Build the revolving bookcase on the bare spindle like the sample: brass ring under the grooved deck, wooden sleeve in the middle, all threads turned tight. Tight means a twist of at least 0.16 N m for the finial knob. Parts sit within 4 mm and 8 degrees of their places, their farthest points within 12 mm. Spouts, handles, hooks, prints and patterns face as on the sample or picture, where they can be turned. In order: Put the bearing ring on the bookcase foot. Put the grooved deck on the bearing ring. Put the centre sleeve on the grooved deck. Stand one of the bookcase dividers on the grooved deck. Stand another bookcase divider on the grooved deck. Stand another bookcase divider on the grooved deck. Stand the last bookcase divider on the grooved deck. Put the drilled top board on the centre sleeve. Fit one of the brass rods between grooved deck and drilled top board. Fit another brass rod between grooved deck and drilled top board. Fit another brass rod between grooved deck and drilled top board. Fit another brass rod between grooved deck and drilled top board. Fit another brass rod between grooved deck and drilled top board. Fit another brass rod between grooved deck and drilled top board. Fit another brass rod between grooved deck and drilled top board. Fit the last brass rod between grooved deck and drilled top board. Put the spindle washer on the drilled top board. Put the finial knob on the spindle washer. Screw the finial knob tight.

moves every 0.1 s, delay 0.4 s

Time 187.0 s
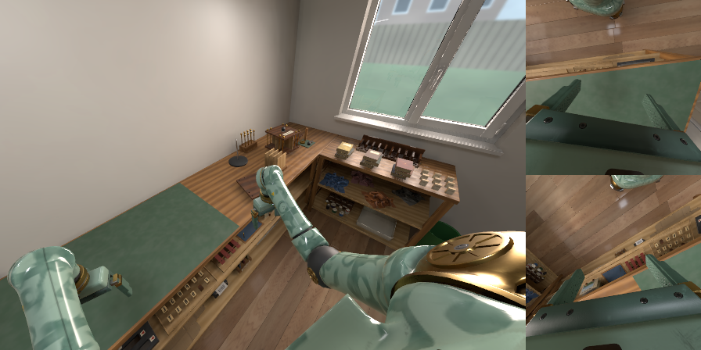C537 R507645361499600500416499446110e542610300 L395646288500600499415500448110e441611237 E469537

hold
Le494502496
Le484504488
Le476504483
R500499499 L500499499e472503481
Le469501480
L501500499e466498480
Le463494480
Le460490481
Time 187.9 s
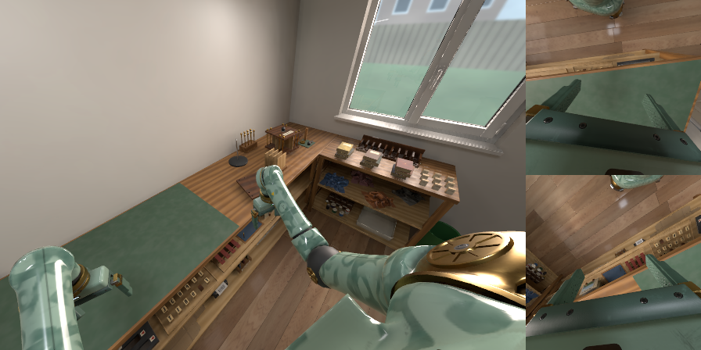C537 R507645361499600500416499446110e542610300 L395646288500600499415499448110e435612233 E469537

Le459486483
Le460482485
L500500499500500499500e462479488
Le464476490
R500496500 L500495499e472479494
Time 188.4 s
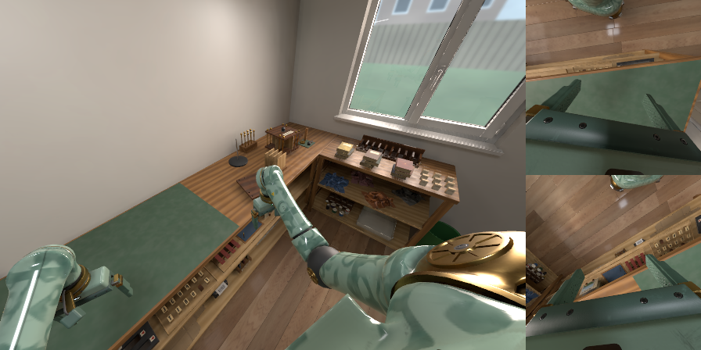C537 R507645361499600500416499446110e542610300 L395646288500600499415499448110e417610223 E469537

R500489500 L500488500e484486497
R500478500502500501500 L501477501502500501500
R500465501505500503500 L501464503505499503500
R499454502508501505500e523491517 L504458508507499504500
R497447504509501506500e528484525 L510458515509499505500
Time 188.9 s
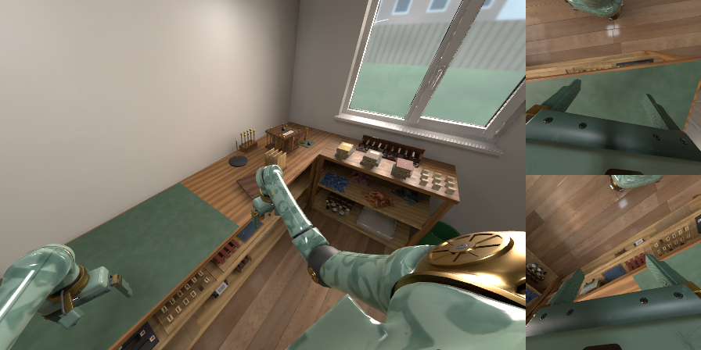C537 R507644361499600500416499446110e542610300 L395645288500600499415499448110e399599217 E469537

R494447510509500506500e521479528 L519466526509499506500
R491450518508500506500 L528475537510499507500
R486462529509501506500 L533484544511498507500
R480477540509501506500e460491505 L534490546512498507500e527507534
R478490541508501505500 L534494546512498508500
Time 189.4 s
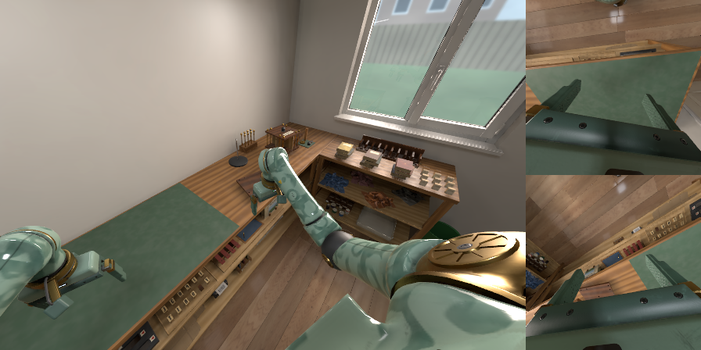C536 R507625363494599511415500447110e552606308 L397628292494599508415499447110e394593218 E469537

R481496536506501504500 L535496547512499508500
R487499526505500502500 L536498547512499508500e534504530
R492500517 L536498546512499508500
R496501509 L536498545512499507500
L534497545512499507500
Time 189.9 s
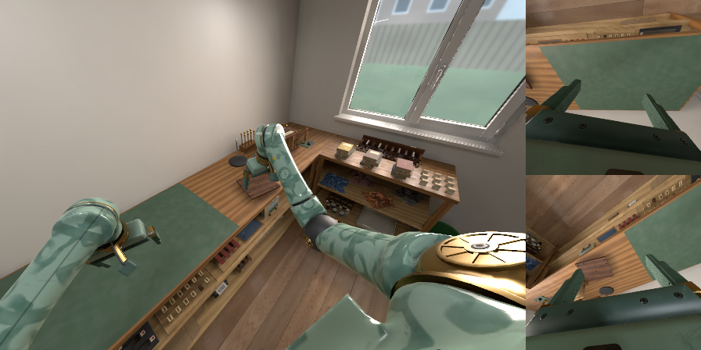C537 R498608380483595526415499448110e541598315 L415620316479594528418499443110e404594235 E469537

L530498540510499506500
L526499533507499505500
L519499523505500503500
R500499499 L512499515
L506500507
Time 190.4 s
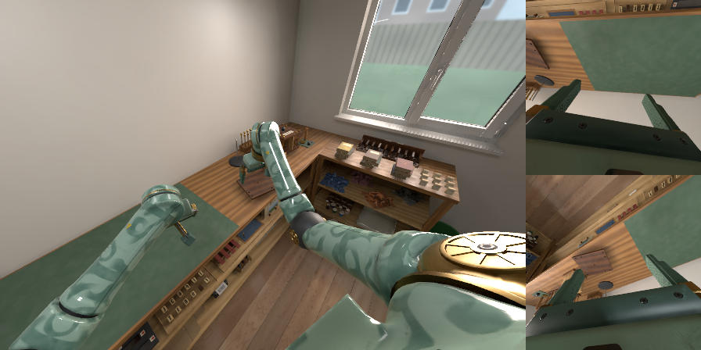C537 R494608386482594529415500448110e532595315 L433619340467583545419499441110e420593250 E469537

hold
hold
hold
hold
L500500500
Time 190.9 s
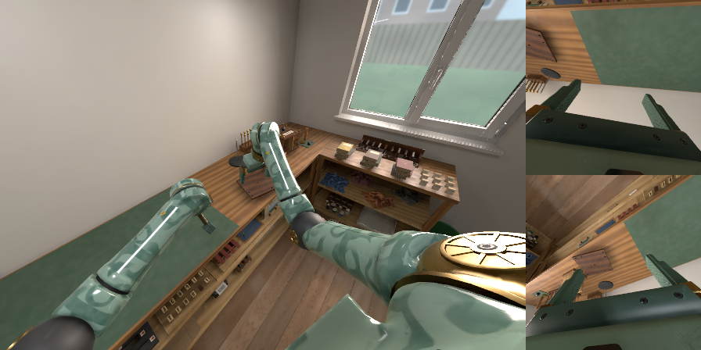C537 R494608386482594529415500448110e532595315 L440618349463579550419500441110e429588258 E469537

R501499500
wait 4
B501499500
B502497500
B503496499
B504495499
B505494499
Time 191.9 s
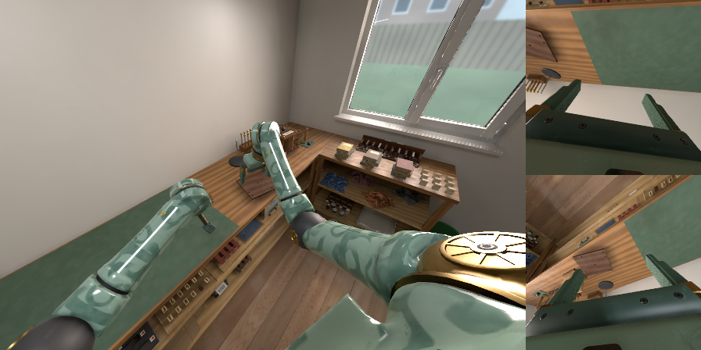C537 R495608386482594529415500448110e532595315 L440619350464579550419500441110e429588258 E469537

B506492499
B507491499
B508489498
B509488498
B510487498
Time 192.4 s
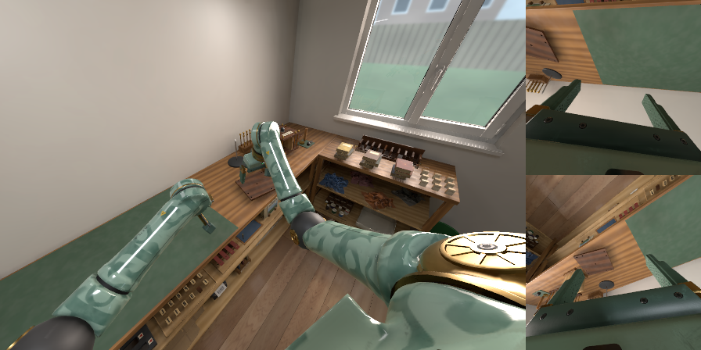C537 R495608386482594529415500448110e532595315 L440619350464579550419500441110e429588258 E469537

B511486498
B512485498
B513484497
B514482497
B515481497
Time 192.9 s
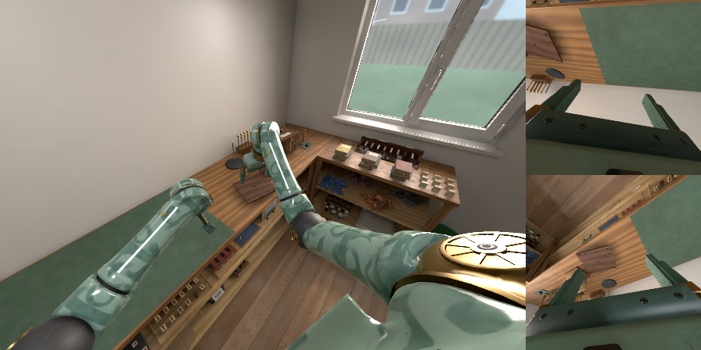C537 R495608386482594529415500448110e532595315 L440619350464579550419500441110e429588258 E469537

B516480497
B516479497
B517478497
B518477497
B519476496
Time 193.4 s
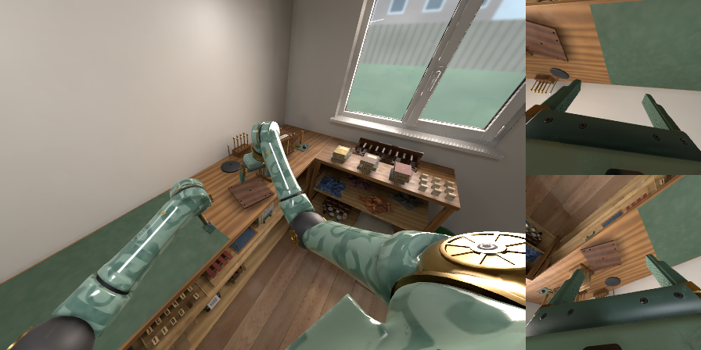C537 R495608386482594529415500448110e532595315 L440619350464579550419500441110e429588258 E469537

B520474496
B520473496
B521473496
B522472495
B523471495
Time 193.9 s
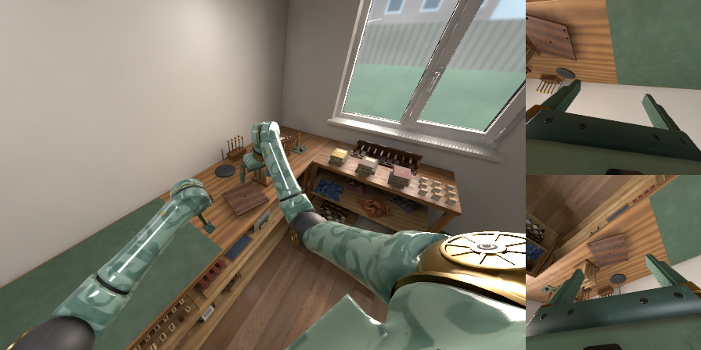C536 R495608386482594529415500448110e533595316 L440619350464579550419500441110e430588260 E469537

B523470496
B524469496
B524468495
B525468495
B525467495
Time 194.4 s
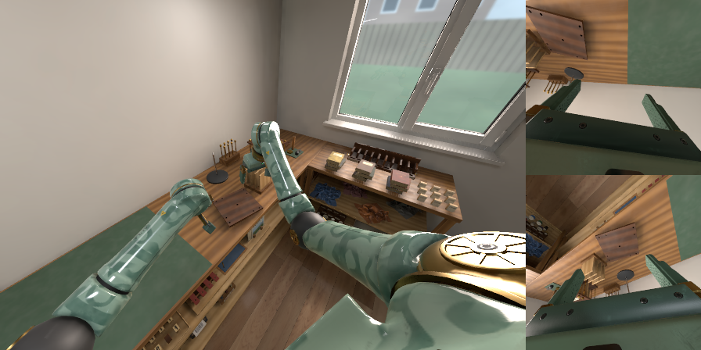C536 R495608386482594529415500448110e532595315 L440619350464579550419500441110e429588258 E469537

B526467495
B527466495
B527465495
B527464494
B528464494
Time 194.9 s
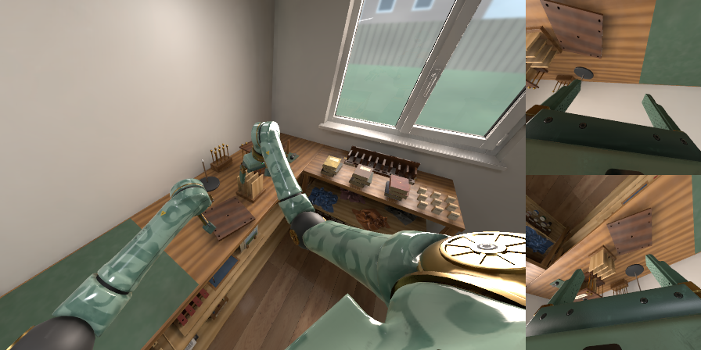C537 R495608386482594529415500448110e533595317 L440619350464579550419500441110e430588260 E469537

B528464494
B528463495
B529463495
B530462494
B529462494
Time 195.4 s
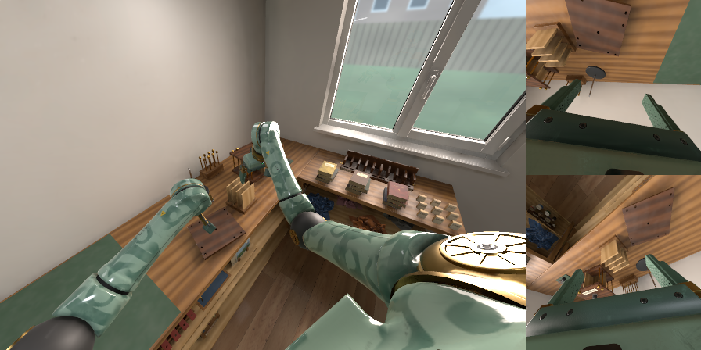C537 R495608386482594529415500448110e533595317 L440619350464579550419500441110e430588260 E469537

B529462494
B530462494
B530462494
B530461494
B530461494
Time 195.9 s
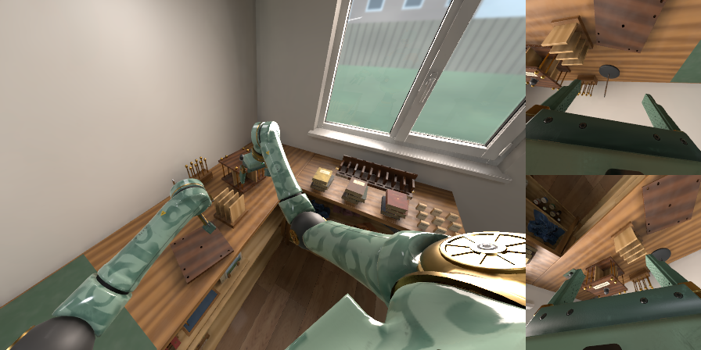C537 R495608386482594529415500448110e533595317 L440619350464579550419500441110e430588261 E469537

B530461494
B530462494
B530462494
B529462494
B529461495
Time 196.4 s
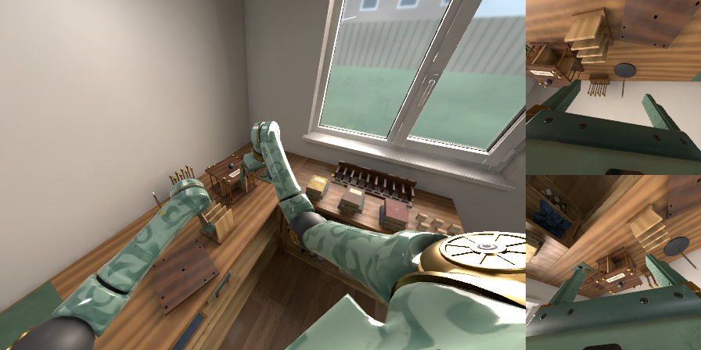C537 R495608386482594529415500448110e533595317 L440619350464579550419500441110e430588261 E469537

B529461495
B530462494
B529463494
B529463494
B528463494
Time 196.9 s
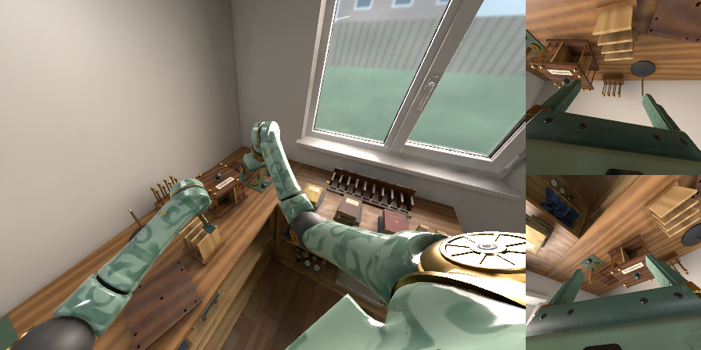C537 R495608386482594529415500448110e532595315 L440619350464579550419500441110e429588258 E469537

B528463494
B528464495
B528465495
B527465495
B527465495
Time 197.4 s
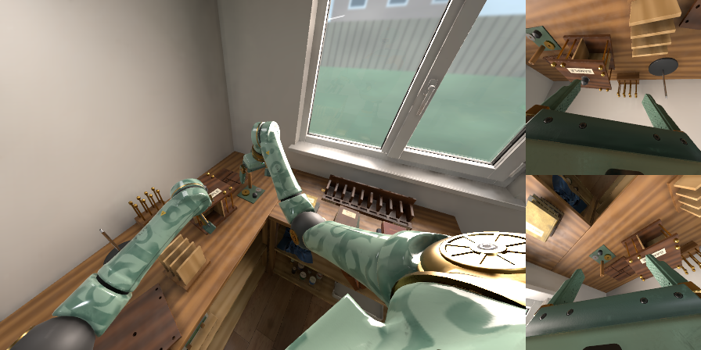C537 R495608386482594529415500448110e533595317 L440619350464579550419500441110e430588261 E469537

B526466495
B526467495
B525468495
B524468495
B524469495
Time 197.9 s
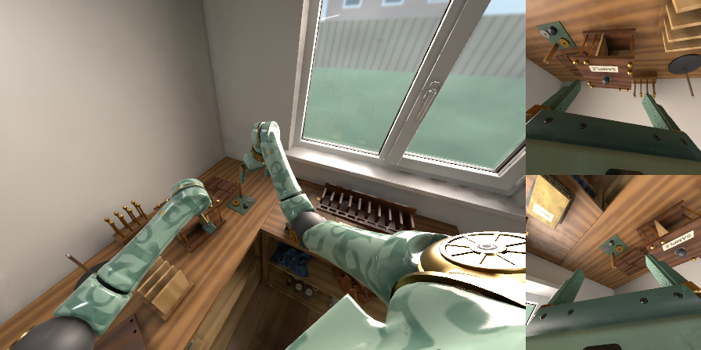C537 R495608386482594529415500448110e533595317 L440619350464579550419500441110e430588260 E469537

B524470495
B523471495
B522472496
B521473496
B520473496
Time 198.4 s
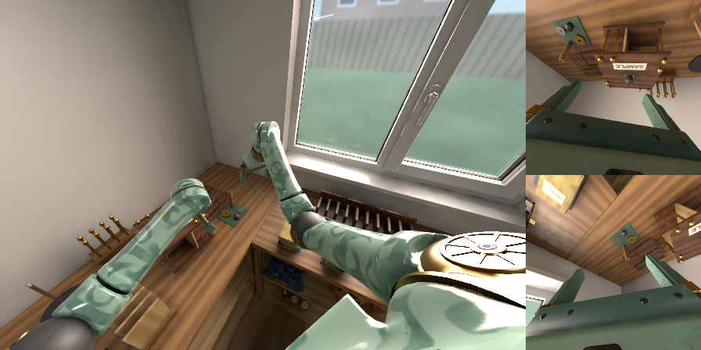C537 R495608386482594529415500448110e532595315 L440619350464579550419500441110e429588258 E469537

B520474496
B519475496
B518477496
B517478497
B517479497
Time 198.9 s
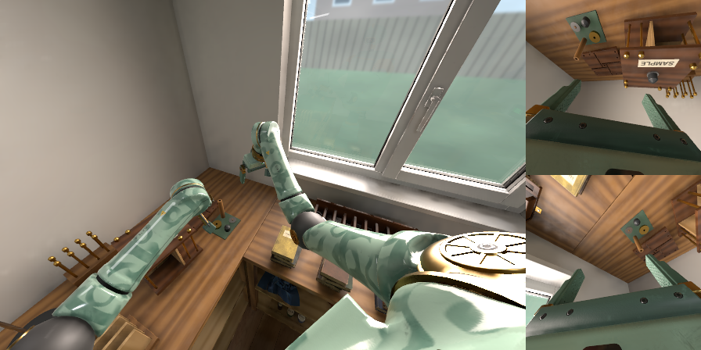C537 R495608386482594529415500448110e532595315 L440619350464579550419500441110e429588258 E469537

B516480497
B515481497
B514482497
B513483498
B512484498
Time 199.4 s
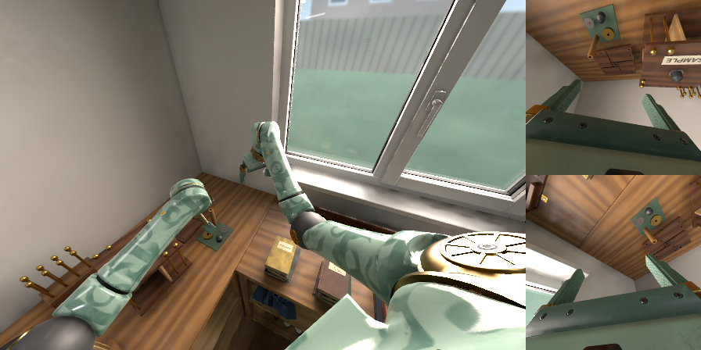C537 R495608386482594529415500448110e532595315 L440619350464579550419500441110e429588258 E469537

B511485498
B510487498
B509489498
B508490498
B507490498
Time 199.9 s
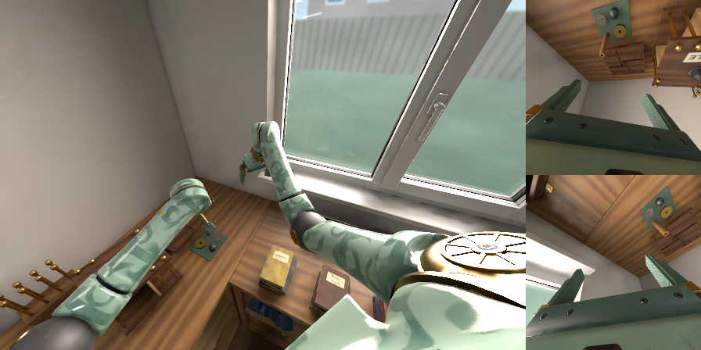C537 R495608386482594529415500448110e532595315 L440619350464579550419500441110e429588258 E469537

B506492499
B506493499
B505495499
B503496499
B502497500
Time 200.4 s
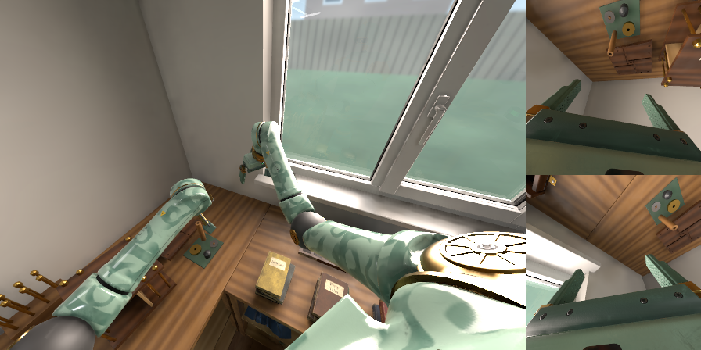C537 R495608386482594529415500448110e532595315 L440619350464579550419500441110e429588258 E469537

hold
hold
hold
hold
R500501499 L500501499
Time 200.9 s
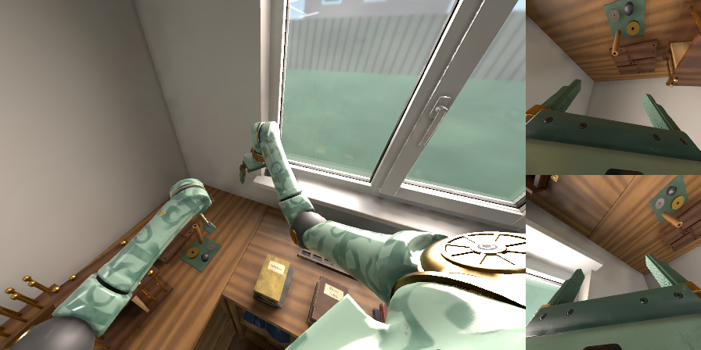C537 R495608386482594529415500448110e532595315 L440619350464579550419500441110e429588258 E469537

R501505500e487505495 L501505500e500505500
R500510500e478511492 L500511500e500512501
R499516500e476517492 L499516500e499519501
R500521500e478520492 L499521500e499523501
R501526500e478521491 L500525500e499525500
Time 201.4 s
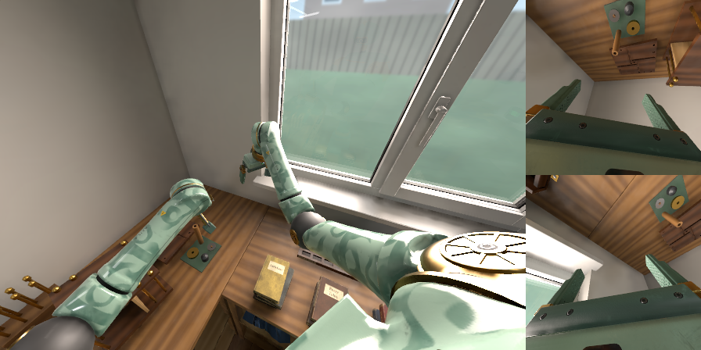C537 R495608386482594529415500448110e532595315 L440619350464579550419500441110e429588258 E469537

R500526500e481520492 L501526499e499525500
R500523500e485520495 L501524499e499524501
R500521499e488520497 L500521499e499524501
R500521499e489520497 L500521500e499523502
R500520500e490519498 L500520500e498523502
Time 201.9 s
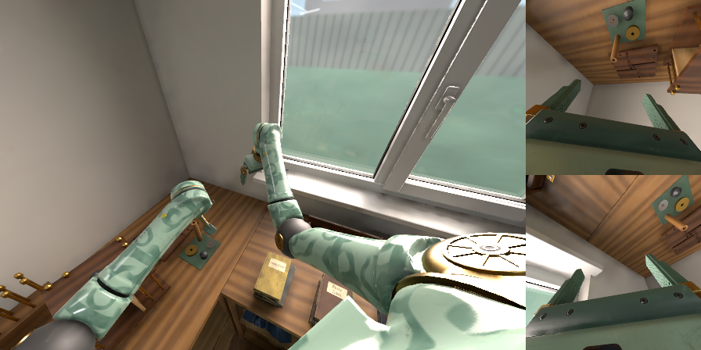C537 R495609385482594529415500447110e521595309 L441620349464579550419500441110e430589257 E469537

R501520500e490519499 L500520500e498523502
R500521500e490520499 L500521499e499524502
R500520500e491520499 L500521499e499524502
R500520500e491520499 L500521500e499524502
R500519499e491520500 L500519500e499524502
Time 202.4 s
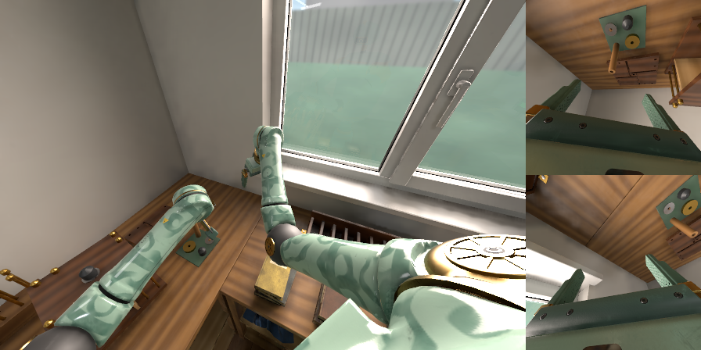C537 R496610383482594529415500447110e516595305 L442621347464579550419500441110e430591256 E469537

R500520499e491520500 L500519499e499524502
R501520500e491519500 L500520499e498524502
R500521500e491519500 L500521500e498524502
R500520500e491520500 L500521500e499524503
R500519499e490519500 L500519500e499525503
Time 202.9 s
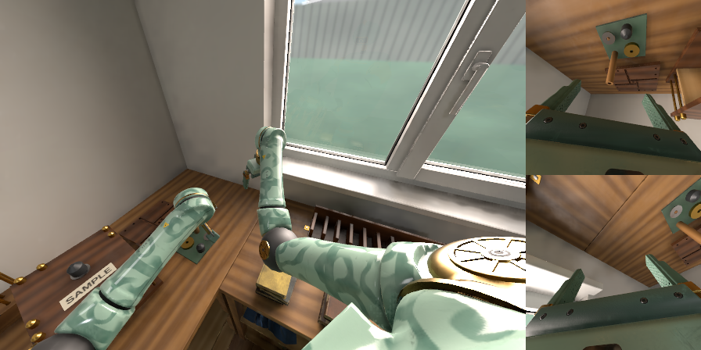C537 R498610381482594529415500447110e512594301 L444621344464579550419500441110e431592254 E469537

R501520499e489519500 L500519499e499525503
R500519499e488518500 L501518499e499525503
R500514500e488516501 L500515499e499524504
R500508499e489510501 L500509500e499519504
Re491503500
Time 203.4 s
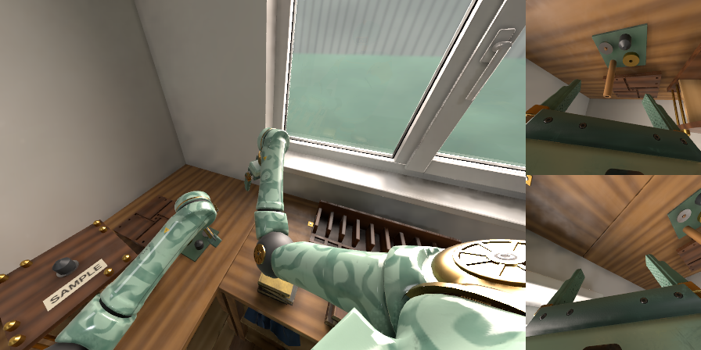C537 R500610378482594529415500447110e510593298 L445621341464579550419500441110e432594252 E469537

hold
L501499499
hold
hold
E501500
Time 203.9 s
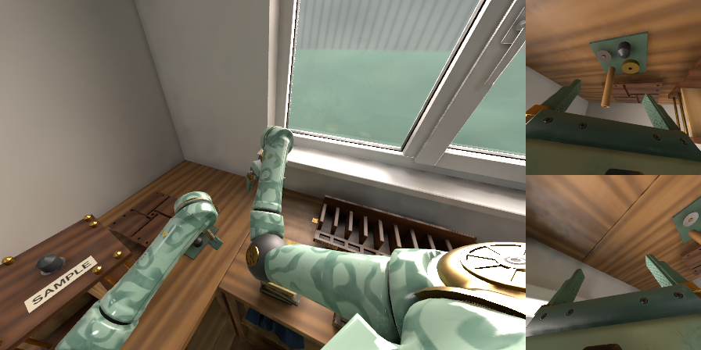C537 R502607374482594529415500447110e506591295 L447618338464579550419500441110e433595250 E469537

E514500
E539500
E572499
E605499
E631499
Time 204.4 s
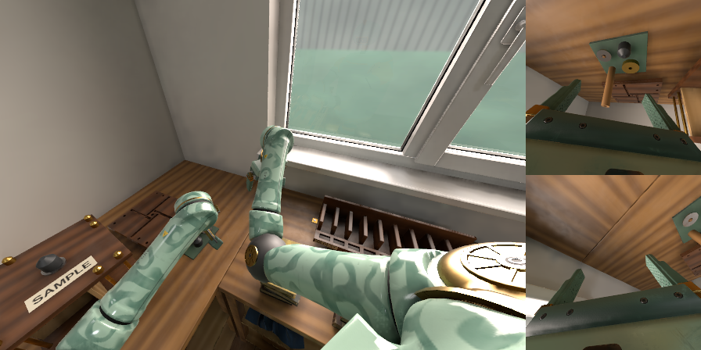C537 R502607374482594529415500447110e505591295 L447618338464579550419500441110e433595250 E469537

E646499
E649499
E640499
E619499
E589499
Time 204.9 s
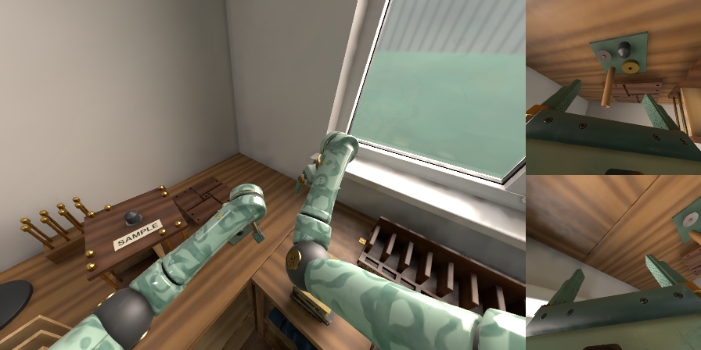C536 R557607364494594534402500483110e531591289 L493618351485579560403500475110e447595275 E491537

hold
hold
hold
hold
hold
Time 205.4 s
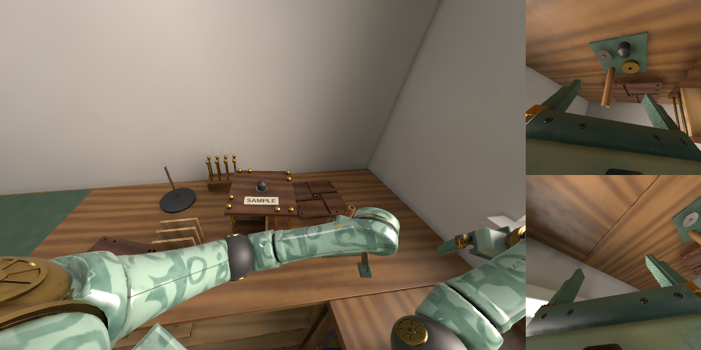C536 R632608298517594529413500550110e564591257 L574618329527579556410500543110e490595300 E531537

hold
hold
L499500506500500500460
L497500514501500499460
L495500528503500498473
L494502538504500498500
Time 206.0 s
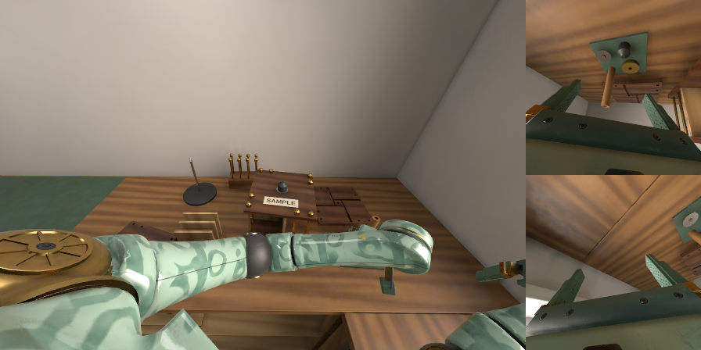C536 R638608287520594528418500557110e567591252 L583618322531579553414500551110e497595301 E536537

L494513539505500497500
L495525531505500497500
L496533517504500497500e487503507
L499532506504500497500
L500524500
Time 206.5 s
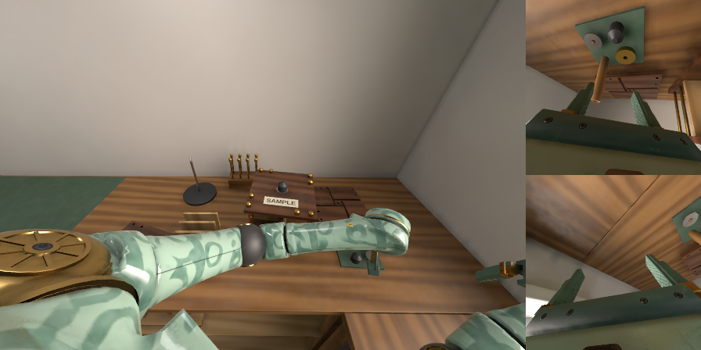C536 R638608287520594528418500557110e567591252 L581619335533576556414500551066e493594306 E536537

L500515499
L499507499
hold
hold
L500499500
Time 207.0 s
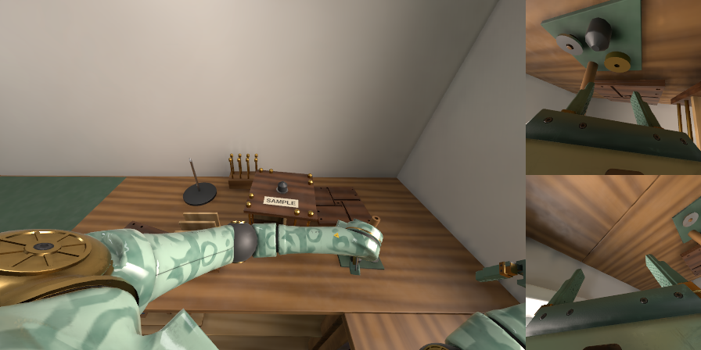C536 R638608287520594528418500557110e567591252 L580634342536570561414500550066e488595309 E536537

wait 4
L501504500
L501509500500501500500
L502515501
L502518503
L503519503
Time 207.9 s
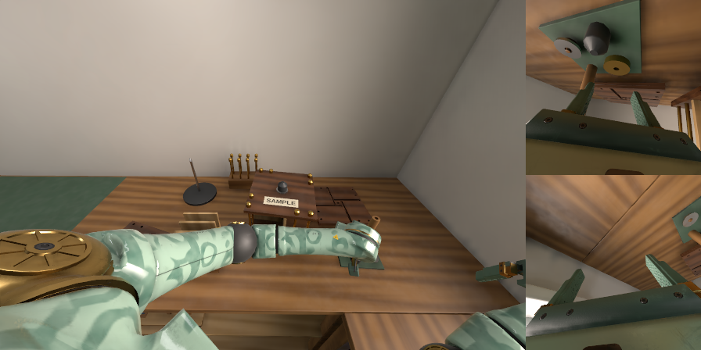C536 R638608287520594528418500557110e567591252 L580635342536571561414500551066e488596308 E536537

L502518503
L501515502
L500510501
L500505500
hold
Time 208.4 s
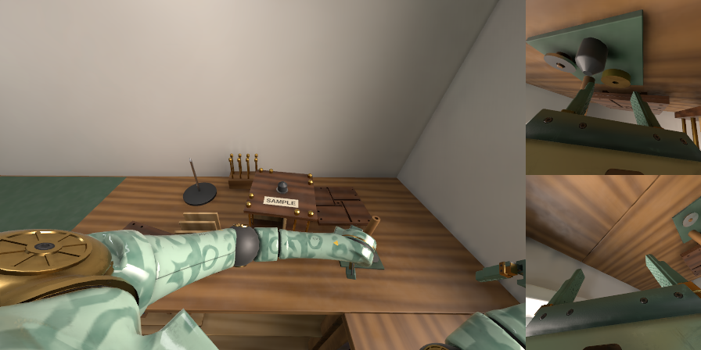C536 R638608287520594528418500557110e567591252 L581644343536571561414500551066e489596307 E536537

hold
L500499500500500500460
L500499500500500500460
L500499500500500500460
L500499500501500500490
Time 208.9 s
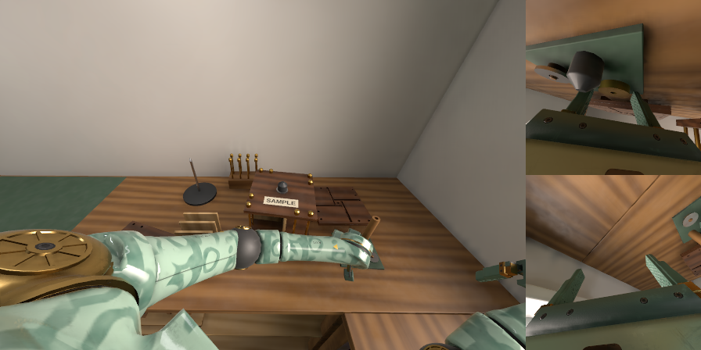C536 R638608287520594528418500557110e567591252 L582648343537571561414500551066e490596306 E536537

L500499500501500500490
L500499499500500500490
hold
hold
hold
hold
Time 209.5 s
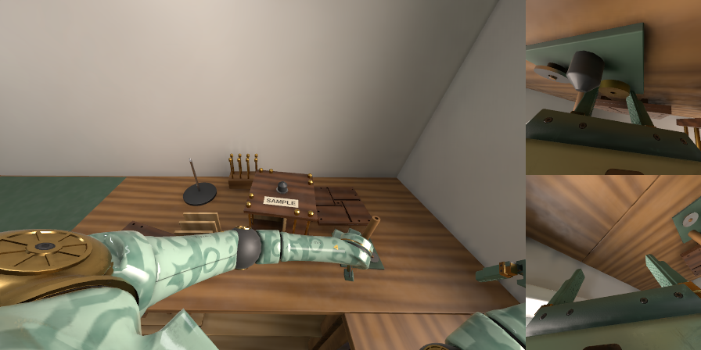C536 R638608287520594528418500557110e567591252 L582648344536570561414500551050e490596306 E536537

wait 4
L499492499e499497504
L499485499e498496506
L499478500
L497473501500499500500
L491466505500498500500
R500499499 L484460509501497499500
L479455513501496499500e484496515
